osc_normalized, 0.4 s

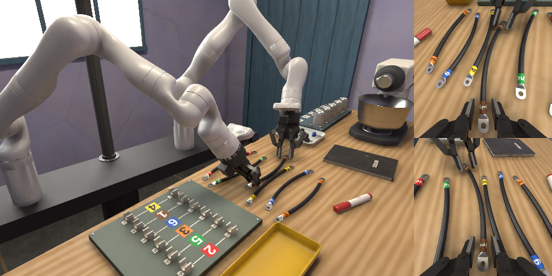R 601 203 29, 14 58 -80, 99 -5 13, 28. L 563 420 29, 31 -45 -84, -91 -41 -12, 29. Camera 1055 -333 469, -71 57 -41, 63 78 0

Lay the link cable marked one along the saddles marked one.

[0.000, 0.002, -0.002, 0.002, 0.000, -0.013, 1.00, 0.000, -0.001, -0.002, 0.000, 0.000, 0.000, 0.99]
